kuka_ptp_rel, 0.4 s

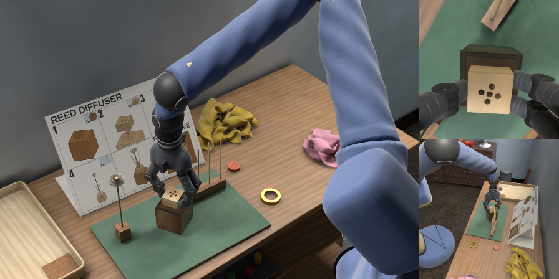R joints -24 127 9 123 -54 17 -30, 576 -502 121, 0 1 -100, -99 17 0, 39, tips 0 -31 175, 15 31 177, -15 31 177. Torso joints 579. Base. Camera 203 582 1263, 19 -75 -64, -97 -24 0

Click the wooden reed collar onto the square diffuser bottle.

PTP_REL {A1 -1.17, A2 -0.19, A3 0.03, A4 -0.16, A5 0.57, A6 -0.84, A7 -0.02}
GRIP(24.8)
